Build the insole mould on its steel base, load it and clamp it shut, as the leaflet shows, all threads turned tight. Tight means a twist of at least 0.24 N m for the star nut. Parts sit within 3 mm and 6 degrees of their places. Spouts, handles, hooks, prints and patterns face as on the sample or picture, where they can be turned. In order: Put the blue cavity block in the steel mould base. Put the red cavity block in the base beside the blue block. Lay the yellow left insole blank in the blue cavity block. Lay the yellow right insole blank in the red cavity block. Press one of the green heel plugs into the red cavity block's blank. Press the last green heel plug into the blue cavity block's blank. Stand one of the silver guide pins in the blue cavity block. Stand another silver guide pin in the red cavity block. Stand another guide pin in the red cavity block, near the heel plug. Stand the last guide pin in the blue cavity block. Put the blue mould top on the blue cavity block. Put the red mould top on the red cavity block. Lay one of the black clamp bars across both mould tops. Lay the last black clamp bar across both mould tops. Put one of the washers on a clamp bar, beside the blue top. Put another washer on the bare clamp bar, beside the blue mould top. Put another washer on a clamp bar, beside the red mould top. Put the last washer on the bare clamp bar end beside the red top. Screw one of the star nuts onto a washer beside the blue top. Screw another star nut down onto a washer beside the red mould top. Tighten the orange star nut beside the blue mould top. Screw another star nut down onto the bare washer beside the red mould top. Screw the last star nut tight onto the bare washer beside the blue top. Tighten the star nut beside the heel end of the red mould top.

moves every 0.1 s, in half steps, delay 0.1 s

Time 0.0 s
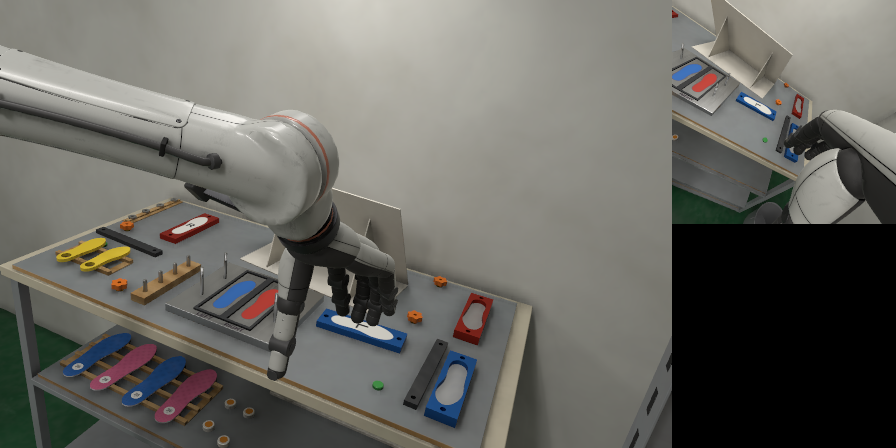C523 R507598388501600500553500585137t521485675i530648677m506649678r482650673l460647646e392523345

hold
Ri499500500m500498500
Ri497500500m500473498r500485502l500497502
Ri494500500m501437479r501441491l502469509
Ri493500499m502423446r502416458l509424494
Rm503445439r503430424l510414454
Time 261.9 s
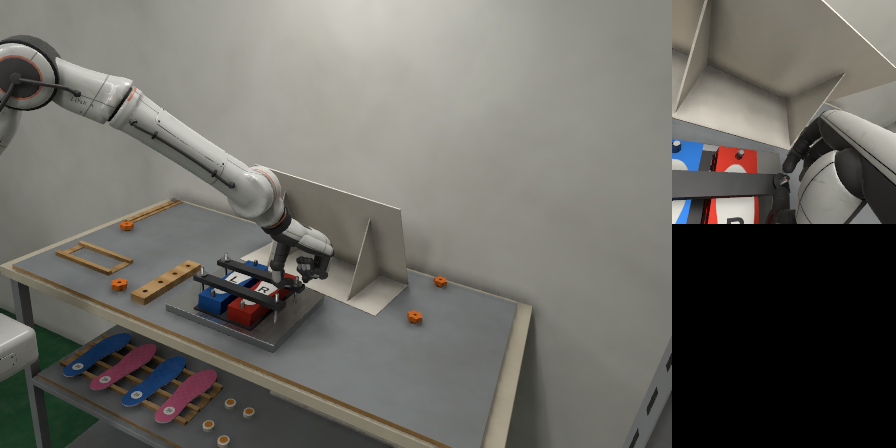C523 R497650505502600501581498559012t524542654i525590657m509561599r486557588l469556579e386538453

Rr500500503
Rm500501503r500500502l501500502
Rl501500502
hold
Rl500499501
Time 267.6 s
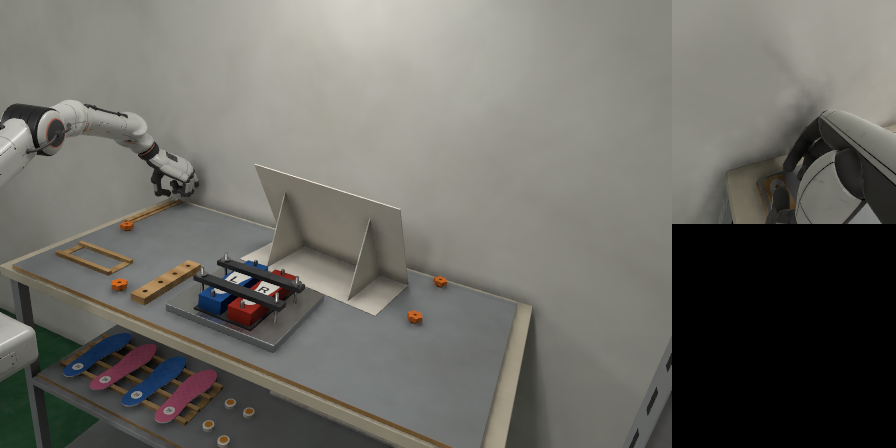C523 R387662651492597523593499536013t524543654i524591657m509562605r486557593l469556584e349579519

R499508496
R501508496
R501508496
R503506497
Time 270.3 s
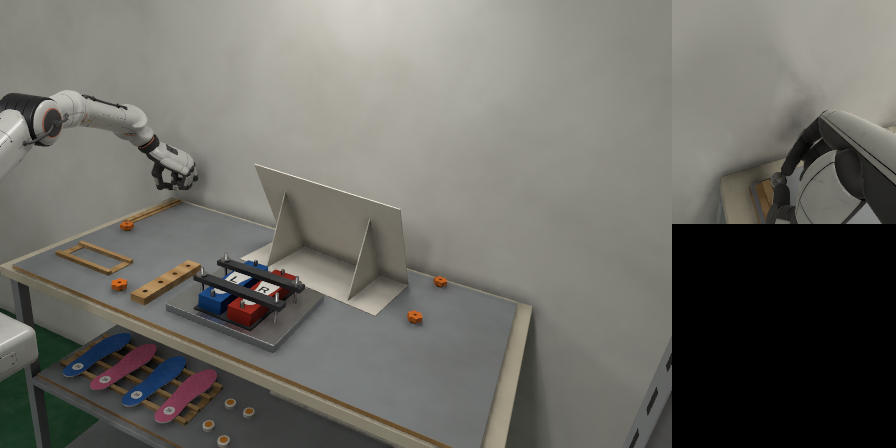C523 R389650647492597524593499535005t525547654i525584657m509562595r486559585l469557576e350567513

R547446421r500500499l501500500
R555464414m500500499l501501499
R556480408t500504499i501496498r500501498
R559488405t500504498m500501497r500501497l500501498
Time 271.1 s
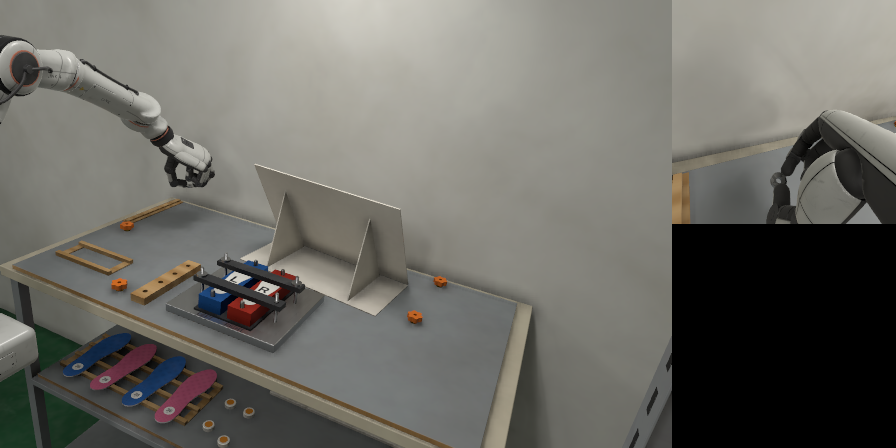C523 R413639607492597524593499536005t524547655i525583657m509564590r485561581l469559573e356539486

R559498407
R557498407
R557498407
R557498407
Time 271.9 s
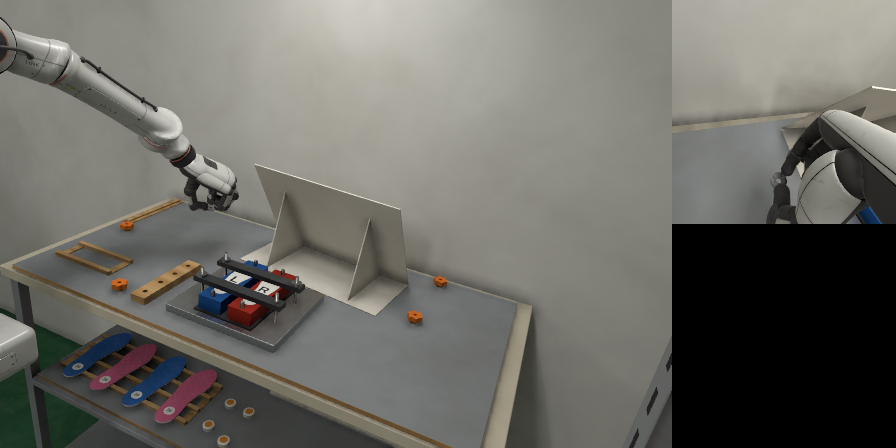C523 R436639570492597523593499536005t524547655i525583657m509564589r485561580l469559573e358529464

R557498407
R556498408
R557498407
R556498408
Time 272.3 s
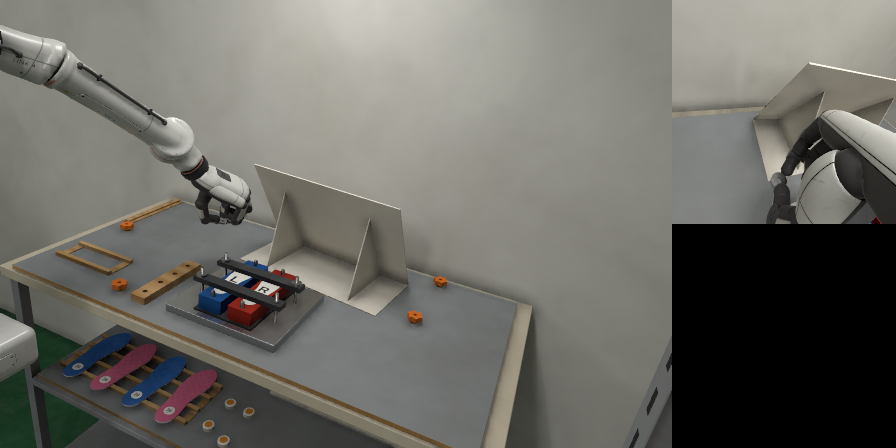C523 R449639548492597523593499536005t524547655i525583657m509564589r485561580l469559573e359527456

R557498405
R557498407
R557498407
R555500408
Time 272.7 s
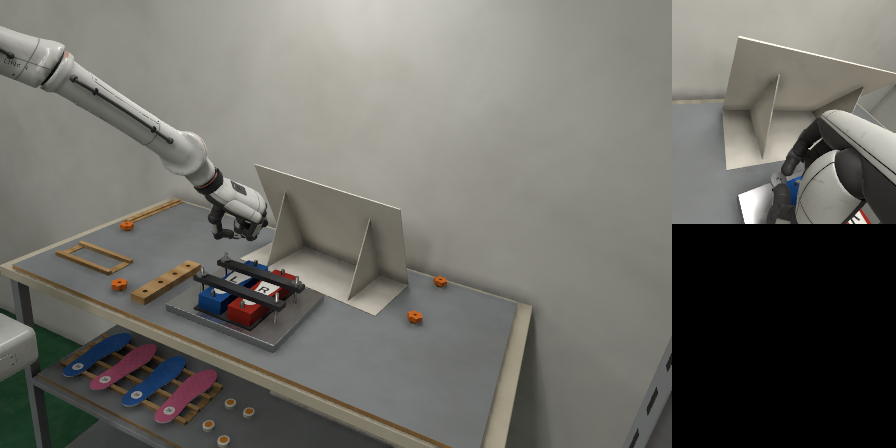C523 R460639530491597524593499536005t524547655i525583657m509564589r485561580l469559573e361527450

R557500407
R557500407
R557500407
R554500410
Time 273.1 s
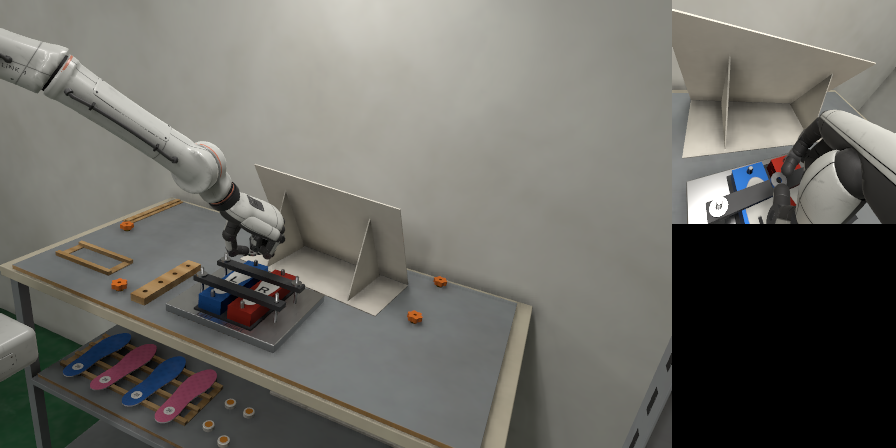C523 R474639507491597524593499536005t524547655i525583657m509564589r485561580l469559573e365527446

R554504410
R554506410
R545514424
R531522448
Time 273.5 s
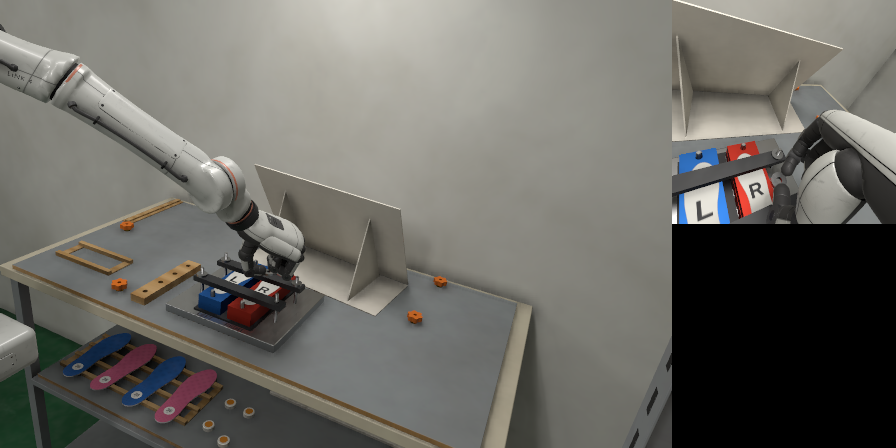C523 R484640490491597523593499536005t524547655i525583657m509564589r485561580l469559573e372530443

R515520471499502498500
R505510489
hold
Rt501504498i501496498
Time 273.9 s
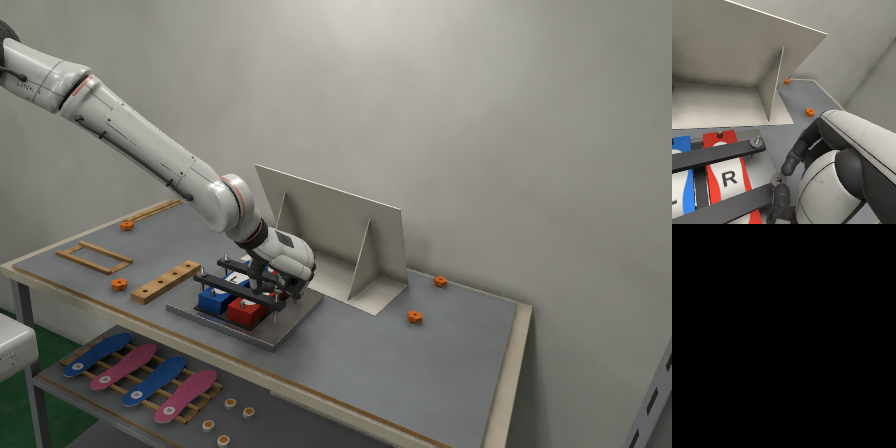C523 R487643485492597523593499536005t524547655i525583657m509564589r485561580l469559573e375531442

Rt501503499i500498499m500499502r500499502l501499502
Rm500499504r500499503l501499503
R496498501m500499505r500499504l501498503
R493500503m500499504l501499503
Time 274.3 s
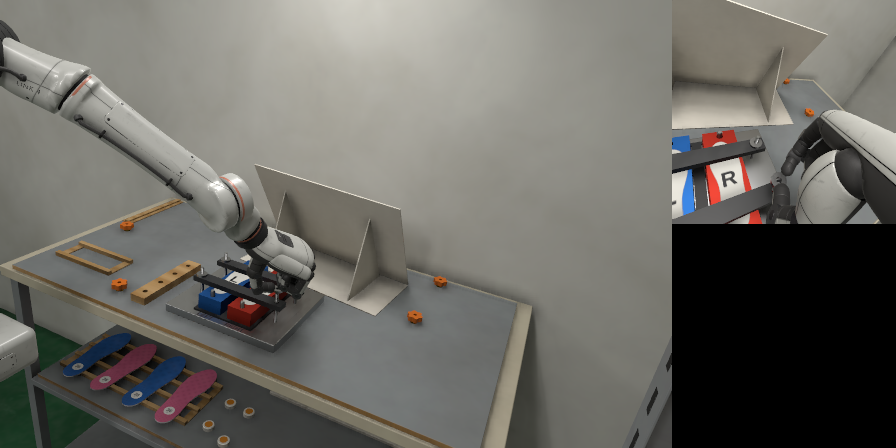C523 R487643485492597523593499535005t525548655i525584657m509563592r485560582l469558575e375531442

hold
hold
hold
Rt500502499m500500501r500499501
R499498498502500499500
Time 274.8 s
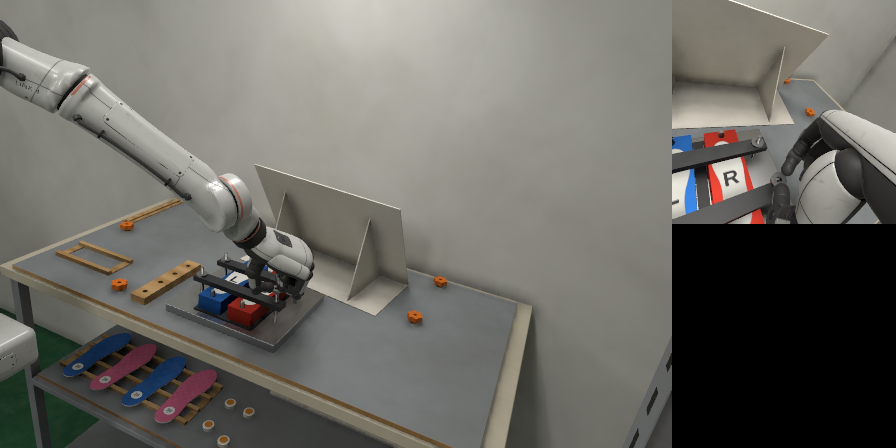C523 R487643485492597523593499535004t525548655i525584657m509562595r485559585l469558577e374530442

R499500494505500495500
R499500494505500495500
R501502494503500495500
R500504498
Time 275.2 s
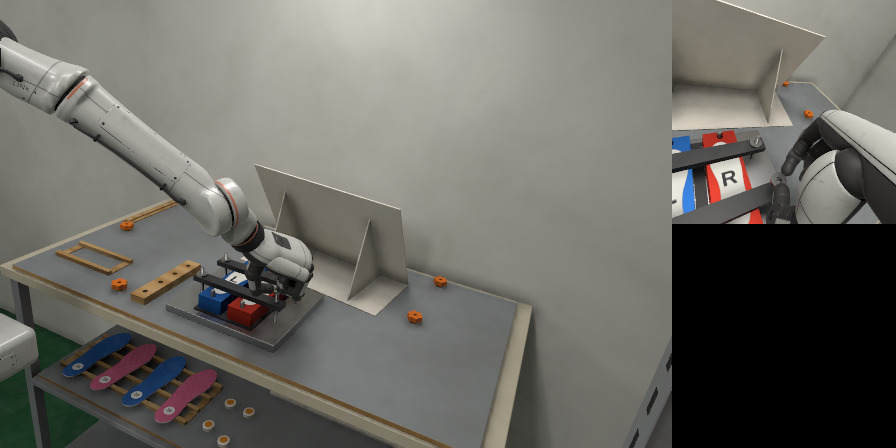C523 R487644484495596526593495536004t525548655i525584657m509562596r486559585l469557577e374530441

R498508500
R498508501
R498508501
R498506500
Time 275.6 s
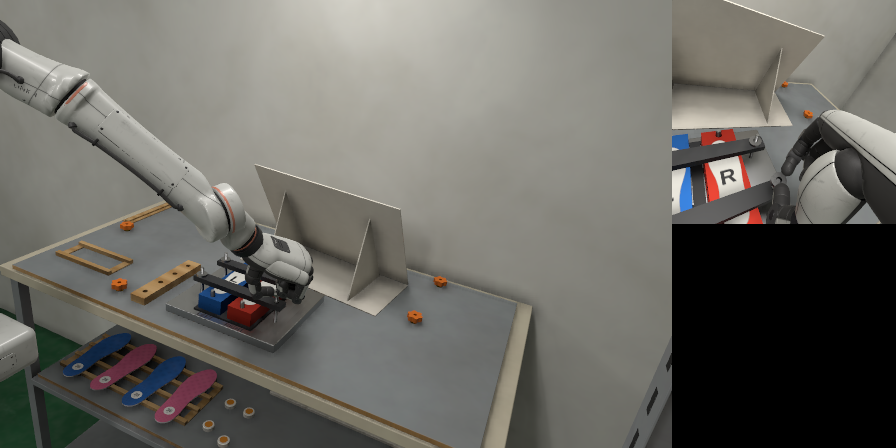C523 R487646484496596526593494536004t525548655i525584657m509562596r486559585l469557577e375531442

R498508500
R498508500
R498508500
R498508500
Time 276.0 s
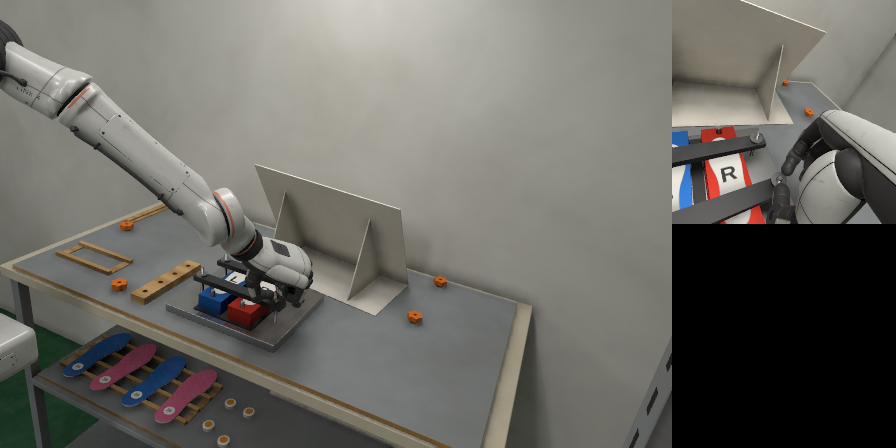C523 R488648484496596526593494536004t525548655i525584657m509562596r486559585l469557577e376531442

R498508500
R498508500
R498506500
hold
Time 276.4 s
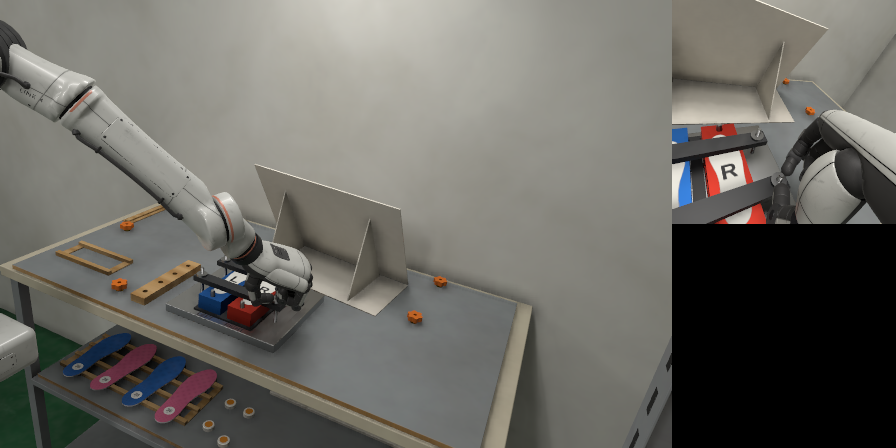C523 R488650484496596526593494536004t525548655i525584657m509562596r486559585l469557577e377532442

hold
hold
Rt500501500i500499500
Rt500499500i500501500
hold
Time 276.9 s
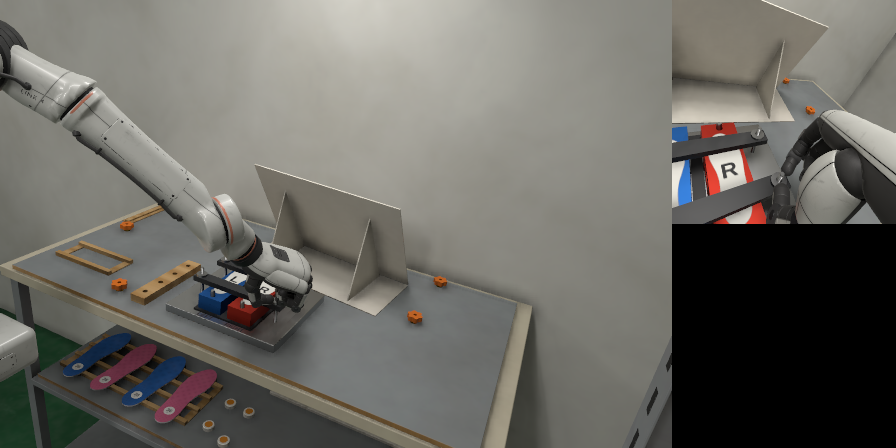C523 R488650484496596526593494535004t525548655i525584657m509562596r486559585l469557577e377532442

Rt500497500i500502500
Rt500493500i499508500m500500503r500500503l500500502
Rt499488502i498513500r500498504l501498504
Rt499490500i499512500m499500507r500498505l501498504
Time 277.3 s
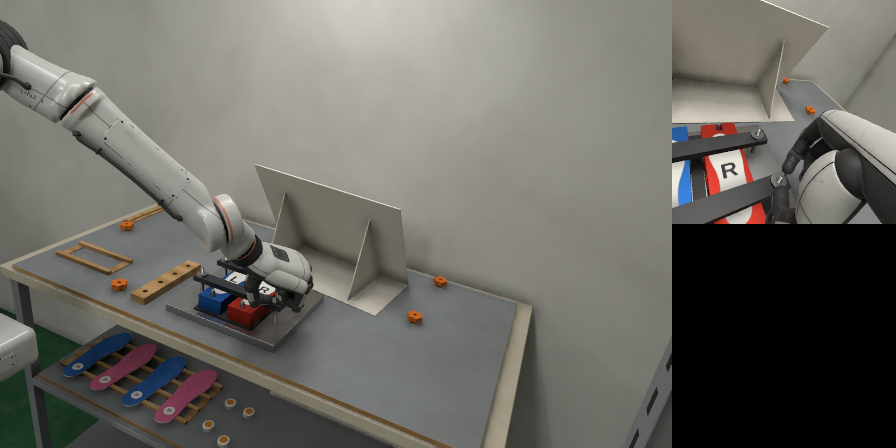C523 R488650484496596526593494536016t524541655i524592657m509562598r486558588l469557579e377532442

Ri499507499m499500507r500498504l501498504
Rr500500503l501500503
Rr500500503
Rr500501502l500501502
Rl500500501
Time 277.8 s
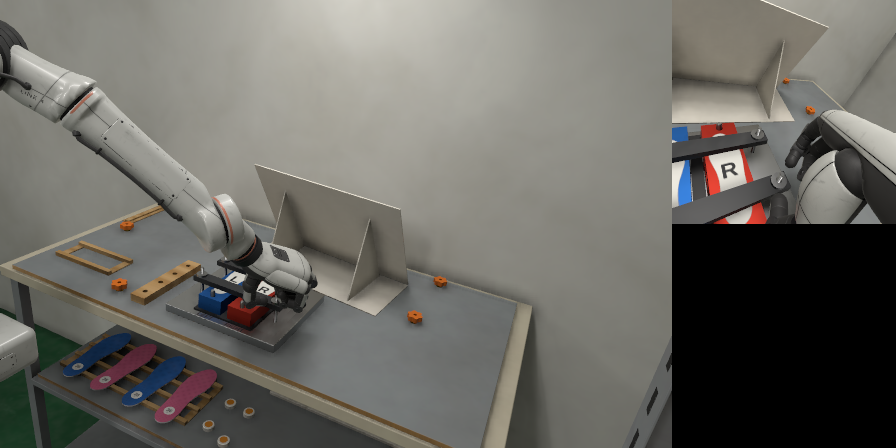C523 R488650484496596526593494536025t524534655i524599656m508562605r486557594l470556584e377532442

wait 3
R498496501
R490480508
R477460517
R454456538498502500500
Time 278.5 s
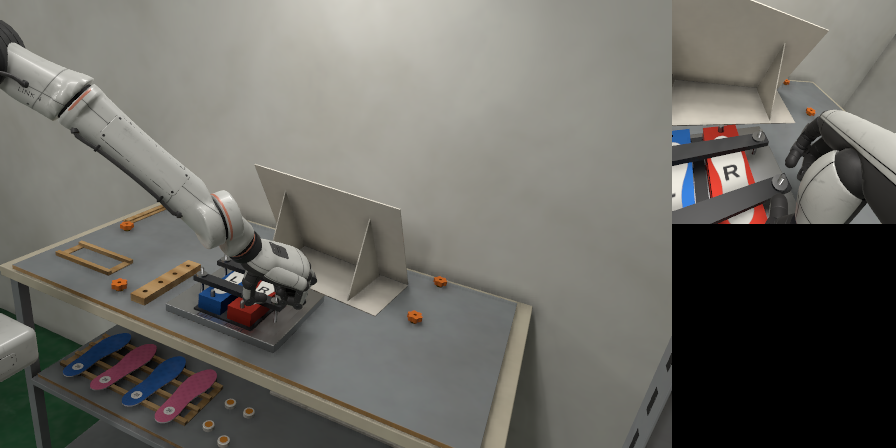C523 R486646486496596526593494535025t524534655i524599656m508562605r486557594l469555585e374530442

R431468558
R415480572496502499500
R412488576494502499500
R425494565496502499500
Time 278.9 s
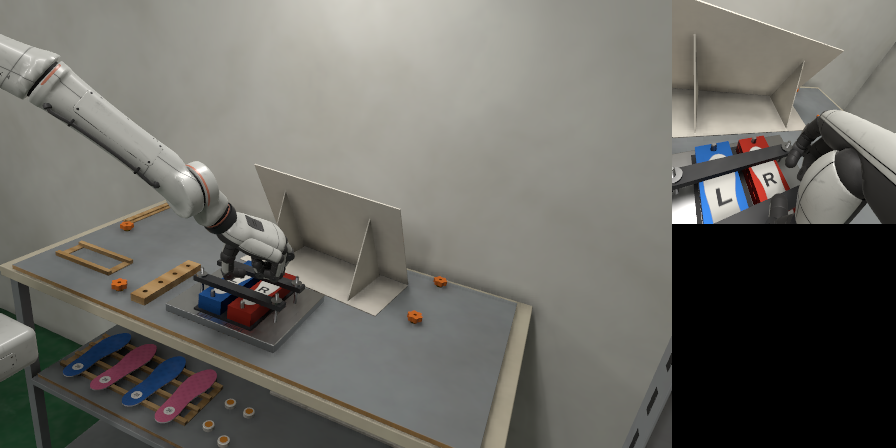C523 R470641500498597523594494533025t524534655i524599656m508562605r486557594l469555585e359525444

R441498552498502500500
R451498544498502501500
R451498542498502501500
R454498540498502501500
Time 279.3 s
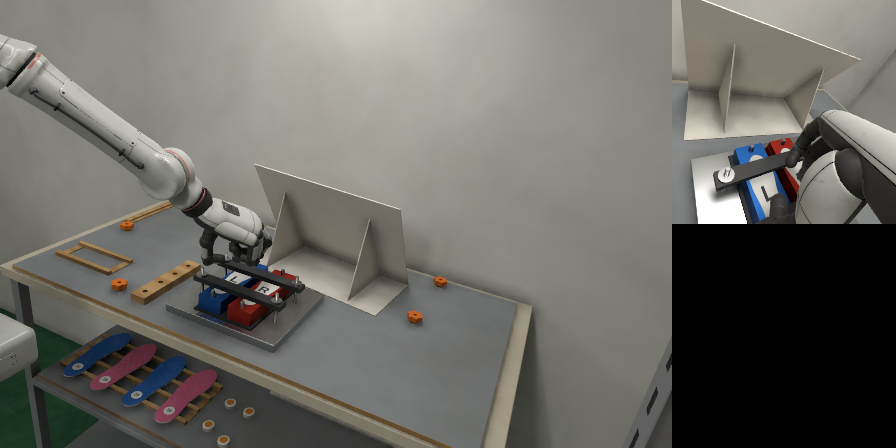C523 R457641511499598521595494531025t524534655i524599656m508562605r486557594l469555585e352524444

R456498537
R458498537498502501500
R456498537
R454498540498502500500
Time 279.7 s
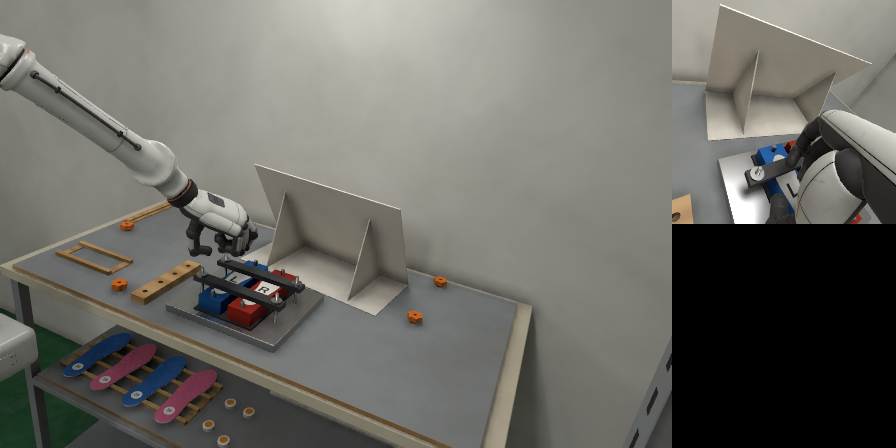C523 R449641518499598519595495530025t524534655i524599656m508562605r486557594l469555585e348524444

R451500542496502499500
R453500542
R445500549498502500500
R430500560496502501500
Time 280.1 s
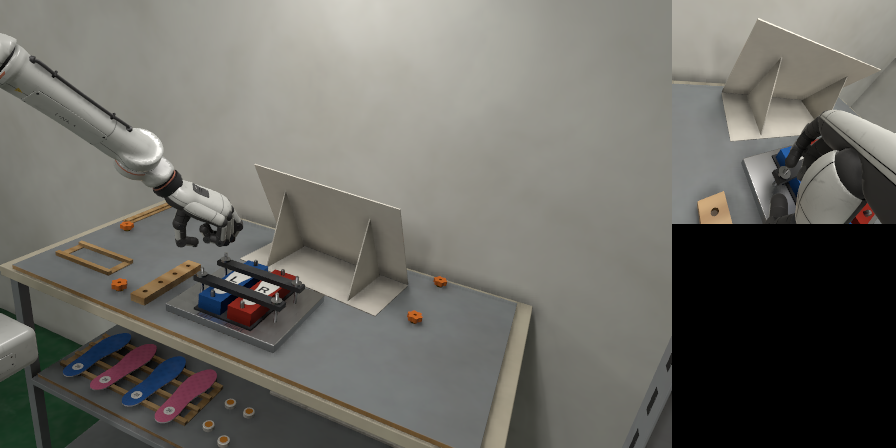C523 R437641530501599516596495528025t524534655i524599656m508562605r486557594l469555585e346523444

R418500571494504501500
R413500574494504499500
R413500574496502499500
R413502574496502501500
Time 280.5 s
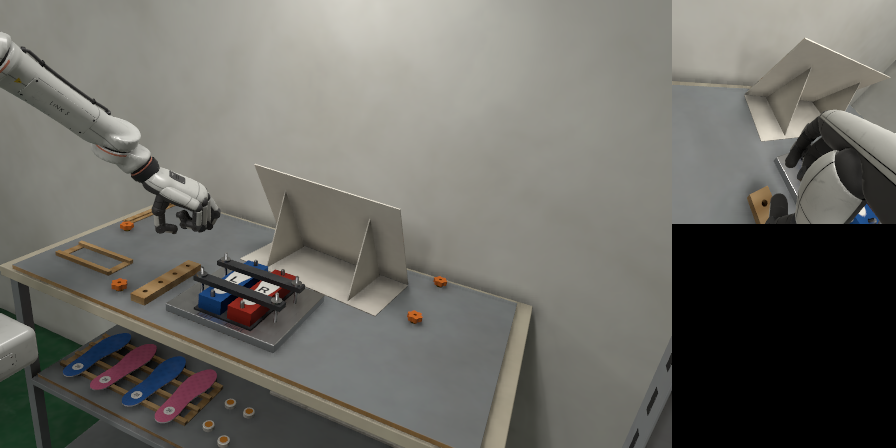C523 R421640544503599513596494526025t524534655i524599656m508562605r486557594l469555585e345524447

R415502574496504501500
R415502574494504501500
R415500572494502501500
R415500572495502503500
